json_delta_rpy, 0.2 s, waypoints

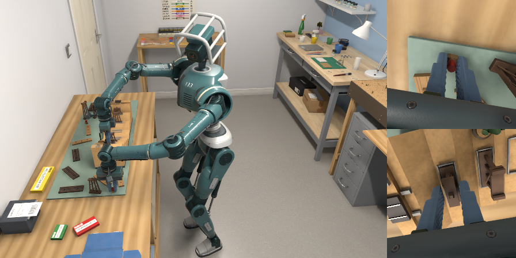R 548 16 138, -1 -1 -100, -27 -96 1, 22. L 579 272 27, 1 -1 -100, 95 -32 1, 13. Base. Camera 598 1407 1047, -29 -79 -54, -94 35 0

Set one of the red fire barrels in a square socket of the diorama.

{"right": {"position": {"x": 0.0, "y": 0.0, "z": 1.0}, "rotation": {"roll": 0.0, "pitch": -0.1, "yaw": 0.0}, "grip": 0.21}, "left": {"position": {"x": -0.2, "y": -0.5, "z": 8.9}, "rotation": {"roll": 0.0, "pitch": -0.1, "yaw": 0.0}, "grip": 0.08}, "base": {"forward": -0.1, "left": -0.1, "turn_left": 0.0}}
